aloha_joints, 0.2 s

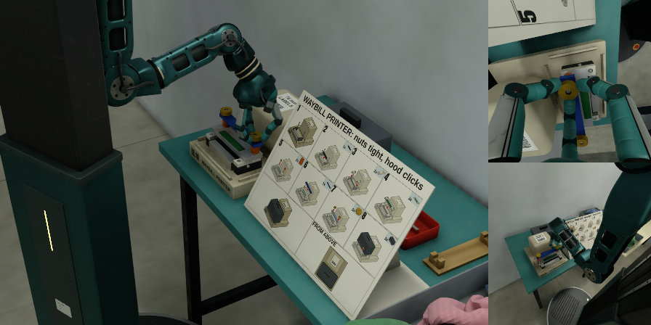R joints 21 -11 114 -28 -74 -134, 323 -145 133, 0 0 -100, -41 91 0, 25, tips 0 -23 152, 17 10 152, -17 10 152. Torso joints 828. Base. Camera -841 -956 994, 68 49 -55, 59 -81 0
[0.360, -0.200, 1.990, -0.491, -1.290, -2.343, 0.17, 0.000, -0.023, 0.152, 0.017, 0.010, 0.152, -0.017, 0.010, 0.152, 0.828, 0.000, 0.000, 0.000]

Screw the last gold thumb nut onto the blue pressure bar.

[0.293, -0.116, 1.913, -0.671, -1.583, -1.912, 0.06, 0.000, -0.014, 0.148, 0.005, 0.002, 0.145, -0.006, 0.003, 0.146, 0.828, 0.000, 0.000, 0.000]
